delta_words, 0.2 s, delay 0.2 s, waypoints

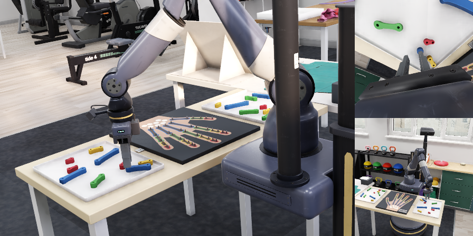R -190 530 1245, 0 100 0, -5 0 100, 27. Base. Camera 1375, -3 32 95, 100 10 0

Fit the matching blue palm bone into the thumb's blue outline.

R right 6 down 3 away 21 tipaway 0 B500500500
